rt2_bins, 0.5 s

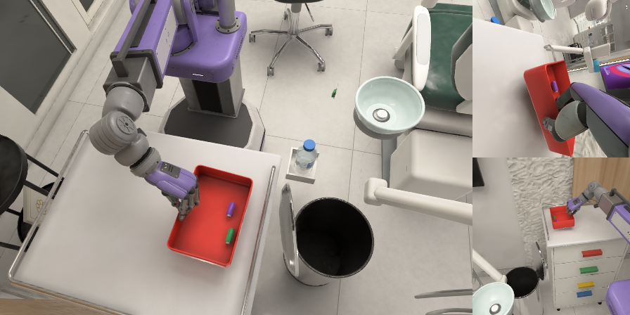R 633 251 985, 50 4 -87, -22 97 -8, 0, tips 17 41 121, 21 55 121, 5 52 122, -13 48 119, -28 51 106. Camera 787 467 1648, -41 -17 -90, -24 97 -8

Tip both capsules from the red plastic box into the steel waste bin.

0 128 128 157 128 128 128 253 128 128 128 128 128 128 128 128 128 128 128 128 128 128 128
